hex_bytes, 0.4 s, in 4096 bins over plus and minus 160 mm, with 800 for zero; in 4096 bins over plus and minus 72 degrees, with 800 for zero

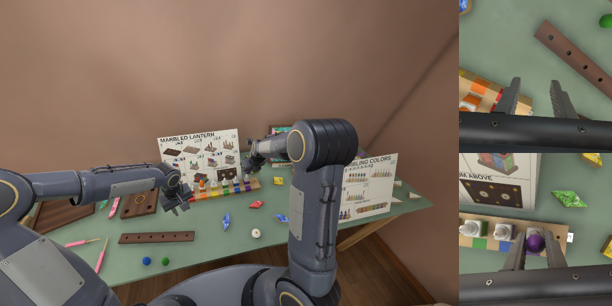R 96 598 523, -14 94 32, 92 0 40, 24. L -198 604 312, 1 100 0, -82 1 -57, 40. Base. Camera 735, 0 67 74, 100 0 0

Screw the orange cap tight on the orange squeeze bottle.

8037D28158148127BDD2F7FE804802800800800A1F800800800
